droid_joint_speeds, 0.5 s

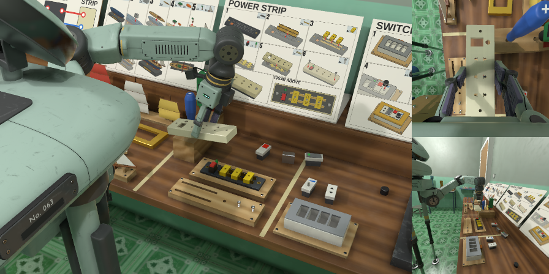R joints -43 119 81 109 67 104 -152, 645 -66 163, 2 29 -96, 100 -9 -1, 56. Torso joints 588. Base. Camera -268 -514 795, 75 36 -55, 43 -90 -1

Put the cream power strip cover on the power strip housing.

[0.70, -0.11, 0.53, -0.41, 0.21, 0.00, -0.20, 0.61, -0.002, 0.000, 0.000, 0.000]
